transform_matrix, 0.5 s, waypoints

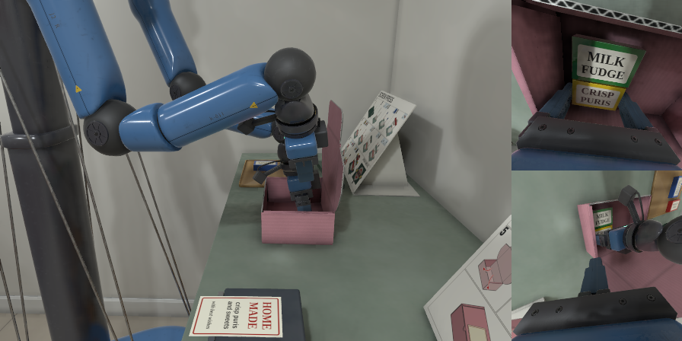R 513 -177 181, 16 50 -85, -7 87 49, 0. L 529 -54 27, 21 0 -98, 1 100 0, 82. Base. Camera 464 -837 401, -7 95 -31, 100 7 -1
right matrix: -0.985 -0.073 0.158 0.513 0.016 0.866 0.500 -0.177 -0.174 0.495 -0.852 0.181; gripper: 0.000
left matrix: -0.978 0.011 0.210 0.529 0.011 1.000 -0.003 -0.054 -0.210 -0.001 -0.978 0.027; gripper: 0.082
base: 0.000 0.000 0.000

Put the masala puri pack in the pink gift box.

right matrix: -0.985 -0.072 0.159 0.512 0.017 0.867 0.498 -0.177 -0.174 0.494 -0.852 0.181; gripper: 0.001
left matrix: -0.977 0.023 0.211 0.529 0.022 1.000 -0.006 -0.053 -0.211 -0.001 -0.977 0.026; gripper: 0.094
